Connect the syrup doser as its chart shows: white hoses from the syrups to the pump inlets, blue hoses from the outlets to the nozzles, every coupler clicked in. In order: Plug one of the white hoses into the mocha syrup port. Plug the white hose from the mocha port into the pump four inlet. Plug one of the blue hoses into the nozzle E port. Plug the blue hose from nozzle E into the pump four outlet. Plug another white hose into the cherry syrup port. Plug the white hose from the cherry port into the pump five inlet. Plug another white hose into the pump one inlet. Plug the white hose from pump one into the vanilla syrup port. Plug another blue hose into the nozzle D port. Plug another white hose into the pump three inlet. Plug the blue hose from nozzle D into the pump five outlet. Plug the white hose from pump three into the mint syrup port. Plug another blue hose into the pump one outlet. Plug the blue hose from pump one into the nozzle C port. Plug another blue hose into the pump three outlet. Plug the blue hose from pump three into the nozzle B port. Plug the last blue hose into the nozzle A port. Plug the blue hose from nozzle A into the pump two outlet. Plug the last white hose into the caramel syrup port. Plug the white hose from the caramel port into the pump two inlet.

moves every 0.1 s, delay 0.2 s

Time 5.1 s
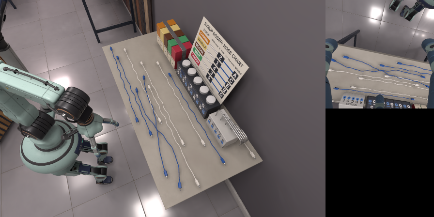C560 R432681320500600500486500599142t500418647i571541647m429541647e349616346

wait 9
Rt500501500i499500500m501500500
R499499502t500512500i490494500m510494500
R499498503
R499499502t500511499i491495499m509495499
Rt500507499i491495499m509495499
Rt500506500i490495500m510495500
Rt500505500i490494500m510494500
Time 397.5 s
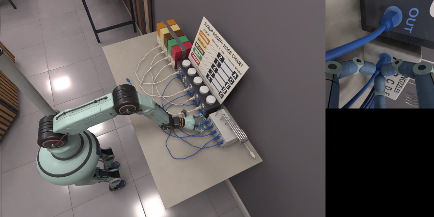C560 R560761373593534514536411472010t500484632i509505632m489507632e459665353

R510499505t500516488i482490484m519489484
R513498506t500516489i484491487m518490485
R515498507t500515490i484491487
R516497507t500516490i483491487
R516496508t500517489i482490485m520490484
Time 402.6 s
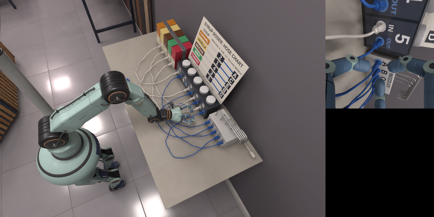C560 R537752384590537523542414471032t500475633i520511632m479512633e449649357

R468499517504483509500
R468500516504483510500
R468500518503483510500
R469501517502483510500
R469500517502483510500
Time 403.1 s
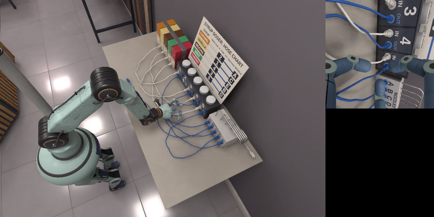C560 R517751394573547550563425479031t500476633i520512633m479512633e444640353

R469501517501483510500
R470501518500483510500
R470501518500482510500
R470501518499482510500
R471500517498483509500
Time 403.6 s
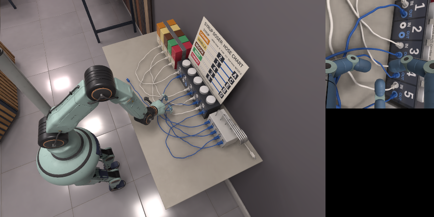C560 R499751404546556569578438499031t500476633i520512633m479512633e441635351

R471500517498483509500
R471501518497483509500
R471501518496482509500
R471501518496482508500
R470501519495482506500
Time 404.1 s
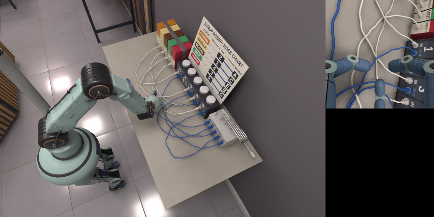C560 R482752413512564576584452526031t500476633i520512633m479512633e438634353

R468501520495482504500
R468500520495482502500
R468500521496482501500
R468502524496482500500
R467504527496482499500
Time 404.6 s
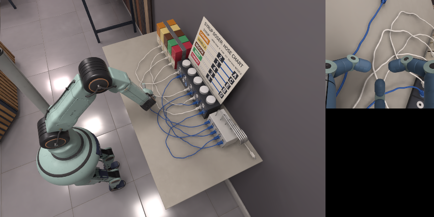C560 R463752423482570569574463557031t500476633i520512633m479512633e435633359

R467506534496483498500
R468509540497486499500
R474511540499492499500
R481512537500496500500
R487509529
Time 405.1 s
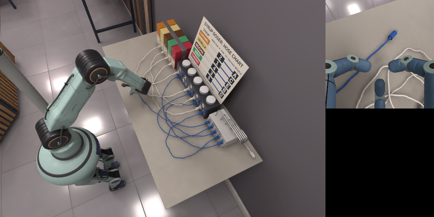C560 R445755438464575555552467579031t500476633i520512633m479512633e430636372

R491507521
R496504511
R499501503
hold
hold
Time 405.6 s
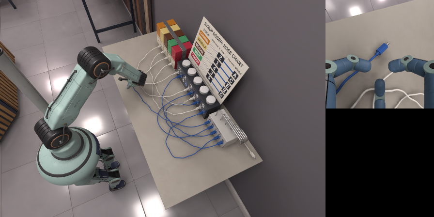C560 R438760452462576553549467581031t500476633i520512633m479512633e428641381

hold
hold
hold
R500499501
hold
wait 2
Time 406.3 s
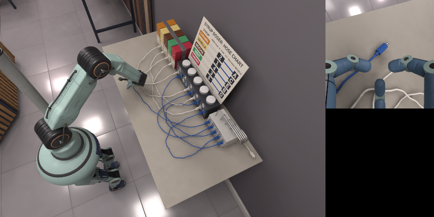C560 R438760452462575554549467581031t500476633i520512633m479512633e428641381

R496504506
R491508513
R486511518500499500500
R484512520
R487515517
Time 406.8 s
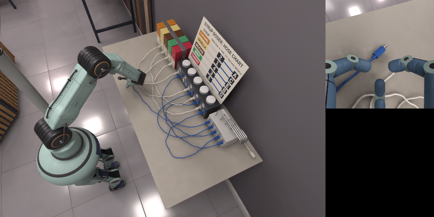C560 R435762455462575554549467581031t500476633i520512633m479512633e427642383

R490518512
R495516507
R498513503
R500508500
R500504499t500506500i495497500m505497500
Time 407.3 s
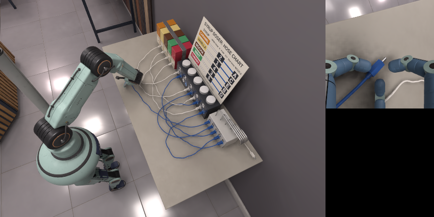C560 R430770462461575553548467581031t500476633i520512633m479512633e426649390

R500504500t500511501i490494500m511494500
Rt500511501i490494500m511494500
R501504501t500499500i498498499m502499499
Rt500499498i498499497m503497496
Rt500500497i498499497m503495495
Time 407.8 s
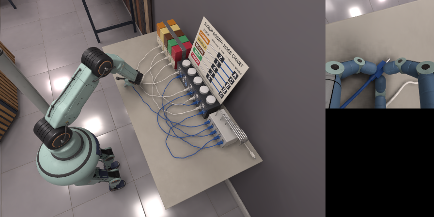C560 R429771462461576553548468581014t500486634i512507633m487510634e426650391

Rt500503499i496498497m505495496
hold
R501500500
R501495500i499499500
R500489500m504494497
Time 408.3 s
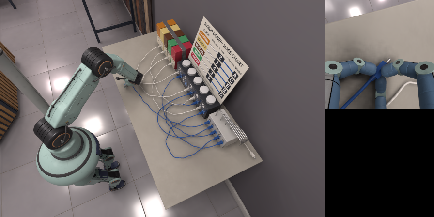C560 R429771462461576553548468581012t500485632i509505629m487510632e426651391

R500482500t500502499i501501502m501495499
R500479500
R500479500t500501499i502501502m501496499
R500481500m501497499
R500489500i501500500
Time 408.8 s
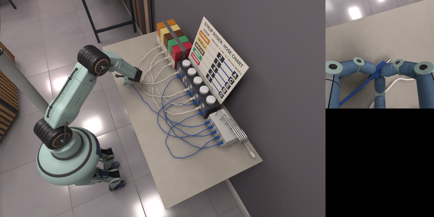C560 R430764462462575553548467581012t500485633i509506631m486508633e425646389

R500496500
hold
hold
R510497494500501500500
R522494488500504500500t500503498m502498498
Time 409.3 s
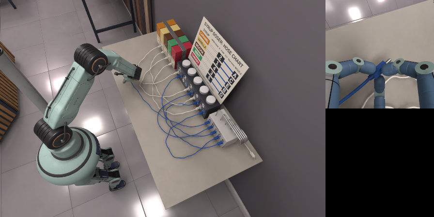C560 R430759462462575553548467581013t500484633i510506631m486508633e423642387

R530490483501509500500t500504498i499499499m503497498
R532489481501514501500
R529490483500518501500
R525492485500519500500
R524493487500519499500
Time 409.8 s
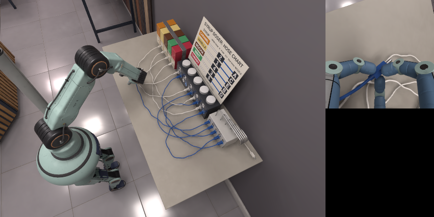C560 R443755455470574560561467572013t500485632i510505630m486508633e426639380

R524494488500519500500
R524494489501520500500
R525495490501520500500
R525496491500519499500
R525497492500519498500
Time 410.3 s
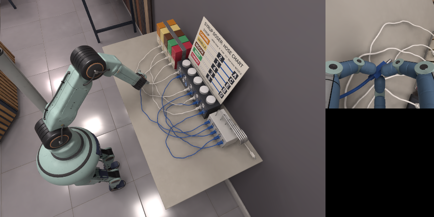C560 R457751449493574567583466545012t500485632i510505630m486508633e426634374

R525497494500519496500i499500500
R524498495500519494500
R523499497499518493500t500504497i498499499m504496497
R521500497498516492500t500505497m505495497
R518500498497514492500t500505496i497498498m506495496
